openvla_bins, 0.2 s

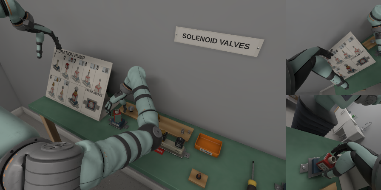R -122 81 816, -1 81 58, -97 14 -21, 59, tips 12 4 105, 20 75 106, 5 75 106. L -357 -169 657, -1 82 58, -34 54 -77, 81, tips 13 10 103, 18 -89 104, 3 -90 105. Base. Camera 617, 1 -81 -58

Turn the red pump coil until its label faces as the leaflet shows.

128 128 128 128 128 128 162 128 132 128 128 125 128 128 124 128 128 128 128 128 128 128 255 128 128 128 128 128 128 128 128 128 128 128 128
